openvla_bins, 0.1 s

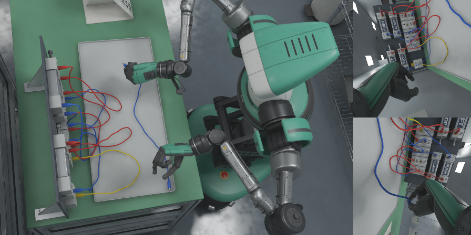R -176 -181 1644, -63 -43 65, -75 55 -36, 0, tips 10 38 123, 17 57 125, 7 45 63, -10 43 56, -22 42 51. L -52 180 1449, -45 88 16, 89 46 -2, 10, tips 15 -30 124, 15 -65 126, 7 -44 75, -10 -40 66, -22 -39 60. Base. Camera 1592, 13 -36 -93

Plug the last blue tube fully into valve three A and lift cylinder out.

130 122 137 125 133 140 0 128 128 128 128 128 128 128 128 128 128 128 128 128 128 128 131 131 141 131 123 117 24 128 128 128 128 128 128 128 128 128 128 128 128 128 128 128 128 128 128
